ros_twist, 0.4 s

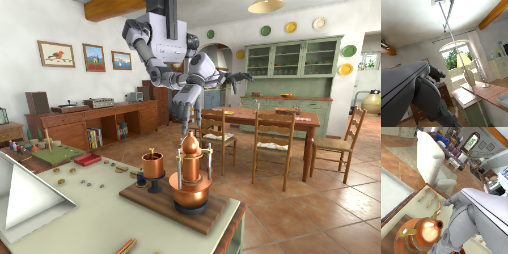R 634 -371 320, 0 -1 -100, 24 -97 1, 69, tips 15 -12 123, 25 101 126, 5 43 77, -11 40 67, -27 37 62. L 457 249 426, 66 -26 -71, -75 -13 -65, 96, tips 15 12 123, 26 -105 124, 5 -106 125, -16 -106 122, -40 -102 103. Base. Camera 1056 -781 467, -69 68 -25, 70 71 -1

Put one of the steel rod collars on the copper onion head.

right_twist: {linear: {x: -0.027, y: -0.013, z: 0.000}, angular: {x: 0.00, y: 0.00, z: 0.00}}
right_gripper: {position: 0.069}
right_thumb: {thumb_x: 0.000, thumb_y: 0.000, thumb_z: 0.000}
right_index: {index_x: 0.000, index_y: 0.000, index_z: 0.000}
right_middle: {middle_x: 0.000, middle_y: 0.000, middle_z: 0.000}
right_ring: {ring_x: 0.000, ring_y: 0.000, ring_z: -0.002}
right_little: {little_x: -0.001, little_y: 0.000, little_z: -0.005}
left_twist: {linear: {x: 0.000, y: 0.000, z: 0.000}, angular: {x: 0.00, y: 0.00, z: 0.00}}
left_gripper: {position: 0.096}
left_thumb: {thumb_x: 0.000, thumb_y: 0.000, thumb_z: 0.000}
left_index: {index_x: 0.000, index_y: 0.000, index_z: 0.000}
left_middle: {middle_x: 0.000, middle_y: 0.000, middle_z: 0.000}
left_ring: {ring_x: 0.000, ring_y: 0.000, ring_z: 0.000}
left_little: {little_x: 0.000, little_y: 0.000, little_z: 0.000}
cmd_vel: {linear: {x: 0.000, y: 0.000}, angular: {z: 0.000}}
